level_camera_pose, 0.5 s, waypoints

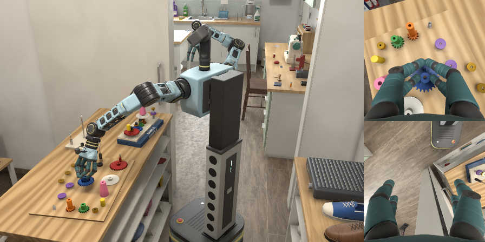R 96 582 2225, 0 100 0, -68 0 -74, 112, tips 19 -66 131, 19 66 131, -19 66 131, -19 -66 131. L -465 883 1254, -27 85 -45, -85 1 52, 0, tips 19 8 130, 19 -6 130, -19 -15 131, -19 19 131. Base. Camera 979, 0 43 90, 100 1 0
R524645806500600500432500426112t500500500i500500500m500500500r500500500 L384721564473585455415501552000t500500500i500500500m500500500r500500500 B500500500

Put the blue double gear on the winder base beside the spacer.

L370713614459585466438501578000t500498499i500503499m500504499r500495499
